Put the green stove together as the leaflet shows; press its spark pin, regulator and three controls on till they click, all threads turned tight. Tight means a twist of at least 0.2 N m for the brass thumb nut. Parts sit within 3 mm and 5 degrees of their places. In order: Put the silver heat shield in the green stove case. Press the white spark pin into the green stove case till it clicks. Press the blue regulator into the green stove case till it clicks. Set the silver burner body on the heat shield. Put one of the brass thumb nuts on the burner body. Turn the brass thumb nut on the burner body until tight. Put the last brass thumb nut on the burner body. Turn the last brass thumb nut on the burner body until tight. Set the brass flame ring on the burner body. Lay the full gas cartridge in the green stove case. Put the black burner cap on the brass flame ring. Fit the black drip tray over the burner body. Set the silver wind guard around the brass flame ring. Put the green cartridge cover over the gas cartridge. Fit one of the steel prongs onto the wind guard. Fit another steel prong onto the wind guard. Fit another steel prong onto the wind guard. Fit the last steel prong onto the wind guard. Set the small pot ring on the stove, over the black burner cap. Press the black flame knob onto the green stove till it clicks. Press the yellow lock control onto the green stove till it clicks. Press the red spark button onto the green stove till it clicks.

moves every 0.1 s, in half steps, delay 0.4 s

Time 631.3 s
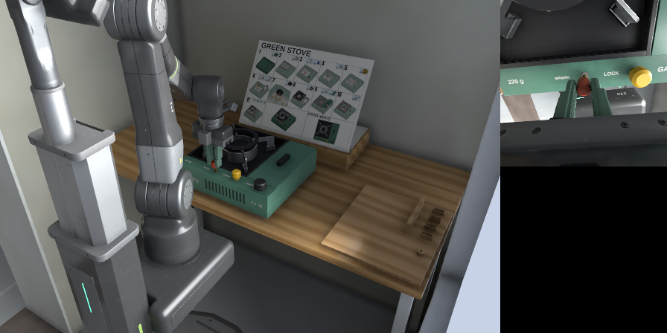C533 R471678530500600499583499444019e444554471

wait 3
R500504500
R500508500
R500508500
R500508500
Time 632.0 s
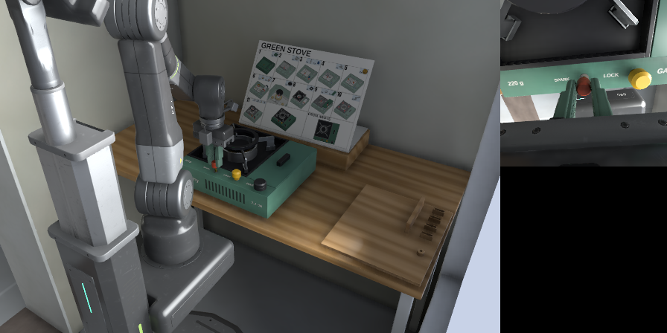C533 R471679530500600499583499444019e444554471

R499510498
R499510498
R499512498
R499516498
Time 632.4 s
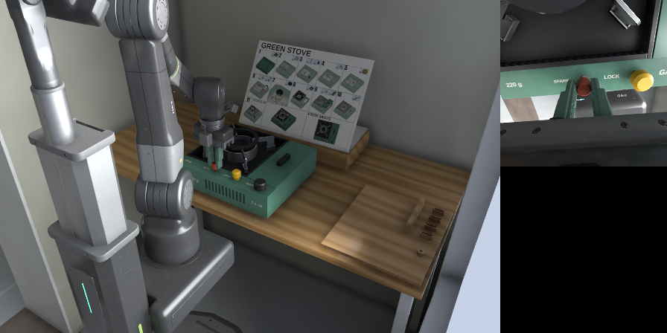C533 R471680530500600499583499444019e445554473

hold
R500500500500500500500
hold
hold
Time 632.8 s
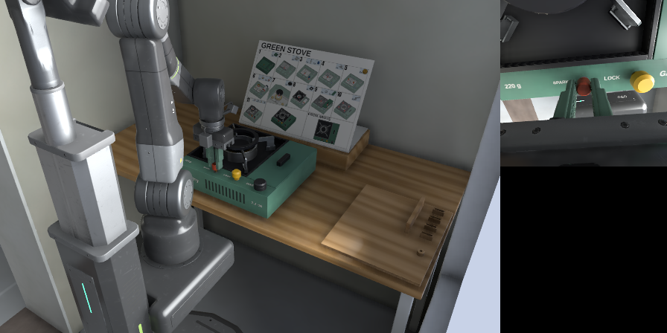C533 R472681530501600500583499444019e445554474

hold
hold
hold
R499500498
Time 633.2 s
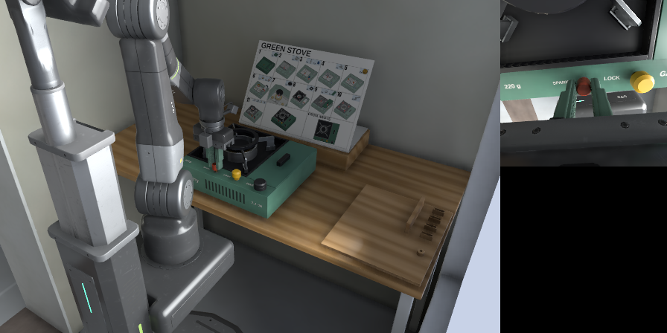C533 R472681530501600500583499444019e445554473

R497502499
R498504501499500503500
R498506501499500503500
R498508501
R498508501
hold
R498502501
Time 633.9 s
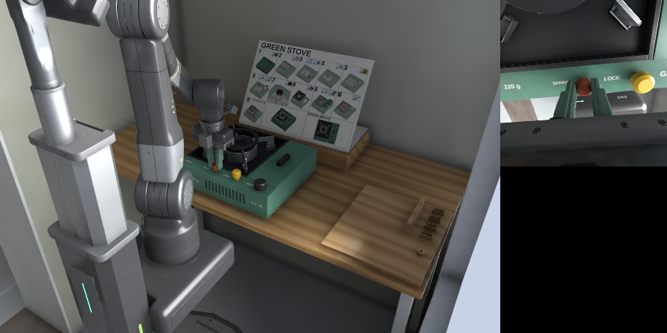C533 R472681530500600499583499444019e445554475

hold
hold
R498506501
R498510501
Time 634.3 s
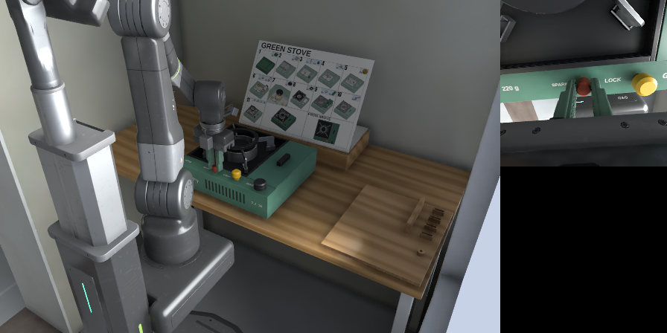C533 R472682530501600499583499444019e445554476

R498512501
R498516501
R498520501
R498522501
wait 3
R497514499
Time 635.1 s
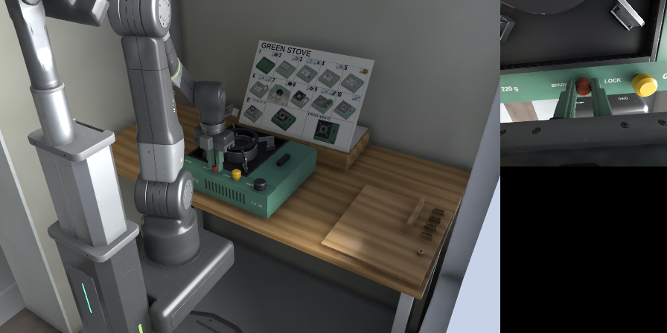C533 R472683530501600499583499444019e445554477

R497510499
R497504499
R498500501500500500512
R498498501
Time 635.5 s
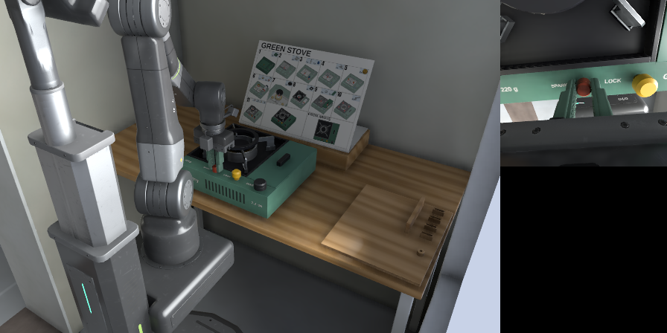C533 R472683530501600500583499444019e445554476

hold
hold
hold
hold
hold
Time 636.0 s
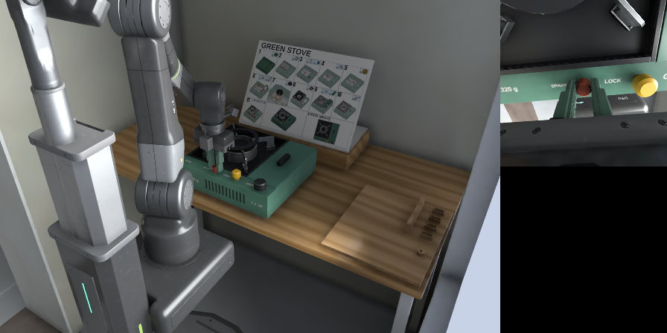C533 R472683530501600500583499444019e445554476

hold
R502482503
R508458509
R517426520
R526402533500500500540
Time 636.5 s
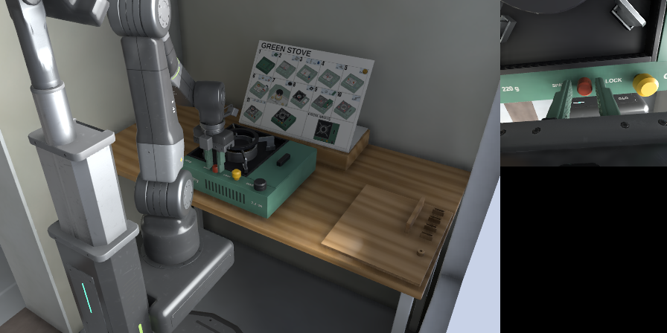C533 R472683530501600500583499444031e445554476

R530392540500500500540
R532394539500498500540
R526418531500498500540
R517446520500500500540
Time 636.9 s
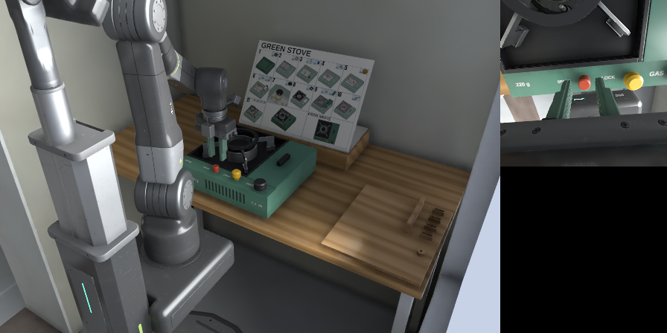C533 R475668535501600500583500444031e443555467

R507474512498500501540
R502492503
R500500500500500500500
hold
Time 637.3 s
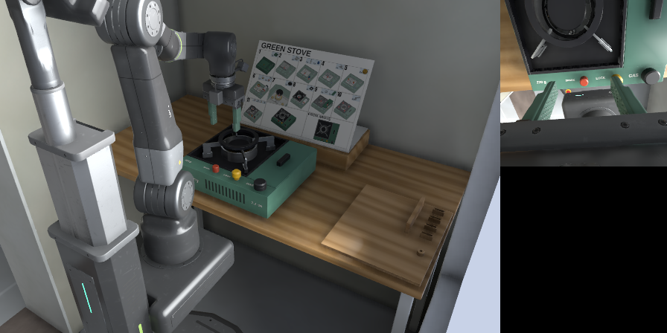C533 R480650541500600500583500445071e442555465

R500500500
hold
hold
hold
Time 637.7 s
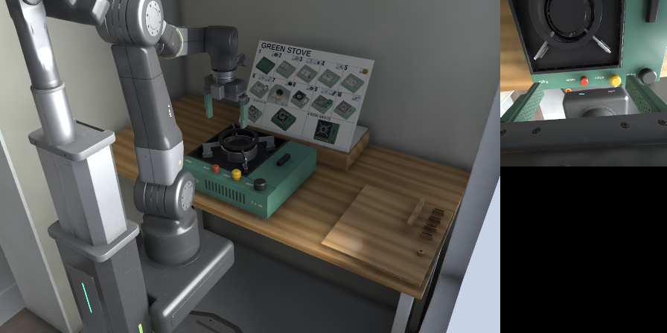C533 R480649541500600500583500445110e442555465

hold
hold
hold
hold
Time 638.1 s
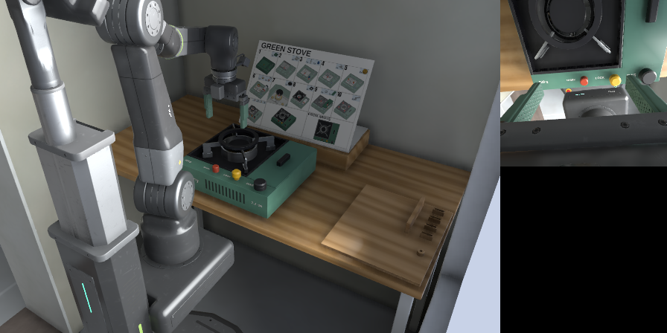C533 R480649541500600500583500445110e442555465

hold
hold
hold
hold
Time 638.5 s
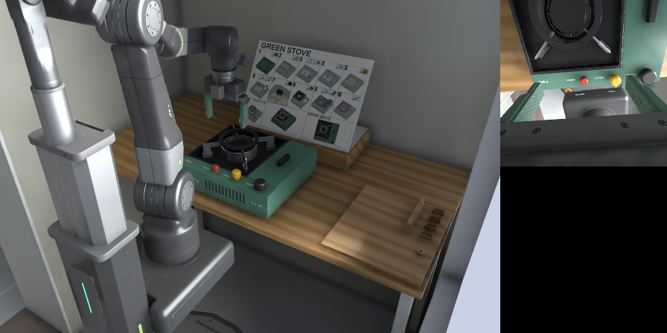C533 R480649541500600500583500445110e442555465

done
